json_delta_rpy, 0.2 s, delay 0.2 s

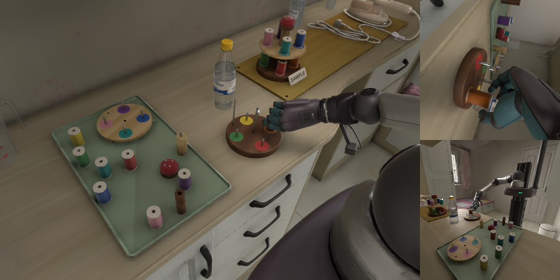R 453 -274 65, 83 -15 -54, 18 98 0, 24, tips 15 20 124, 15 74 125, 6 44 74, -10 41 64, -22 40 58. Base. Camera 80 247 613, 54 -43 -72, -61 -79 2

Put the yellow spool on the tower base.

{"arm": {"position": {"x": -2.8, "y": 0.6, "z": 17.5}, "rotation": {"roll": 0.0, "pitch": 1.6, "yaw": -1.0}, "grip": 0.26, "ring": {"ring_x": 0.3, "ring_y": -1.1, "ring_z": 0.0}}}
